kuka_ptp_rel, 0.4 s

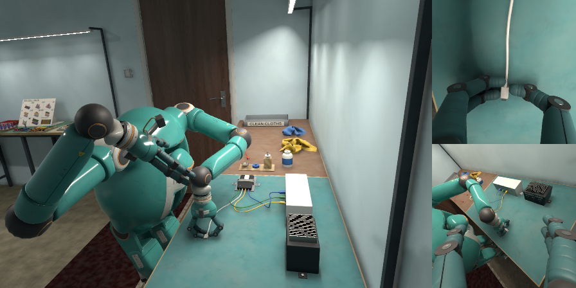R joints 11 80 51 113 132 -93 88, 331 -333 368, 29 73 -61, 73 -59 -35, 126, tips 0 -75 146, 12 74 147, -12 74 147. L joints 96 7 -82 92 -103 84 118, 305 -149 -1, 0 0 -100, 98 22 0, 8, tips 0 16 129, 12 -6 130, -12 -13 130. Torso joints 455. Base. Camera 701 -926 631, -37 87 -31, 93 37 -7

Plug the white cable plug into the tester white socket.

L: PTP_REL {A1 0.09, A2 0.02, A3 0.10, A4 0.09, A5 0.09, A6 0.10, A7 0.06}
L: GRIP(3.0)
L: SET_thumb({thumb_x 0.0, thumb_y -4.9, thumb_z -1.2})
L: SET_index({index_x 0.0, index_y 0.5, index_z -1.8})
L: SET_middle({middle_x 0.0, middle_y 3.0, middle_z -0.1})
